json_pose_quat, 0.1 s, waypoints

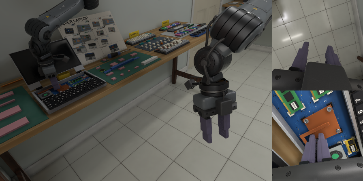R 621 -414 23, 0 0 -100, 53 85 -1, 8. L 646 333 69, 21 22 -95, 72 -69 0, 41. Base. Camera 1020 337 446, -69 -47 -55, -51 86 -8
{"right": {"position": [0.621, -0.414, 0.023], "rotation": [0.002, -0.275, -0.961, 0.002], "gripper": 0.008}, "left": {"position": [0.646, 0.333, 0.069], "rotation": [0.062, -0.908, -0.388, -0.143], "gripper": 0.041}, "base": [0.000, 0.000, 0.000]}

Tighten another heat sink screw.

{"right": {"position": [0.623, -0.414, 0.024], "rotation": [0.001, -0.278, -0.960, 0.001], "gripper": 0.013}, "left": {"position": [0.646, 0.334, 0.070], "rotation": [0.062, -0.911, -0.382, -0.143]}, "base": [0.000, 0.000, 0.001]}
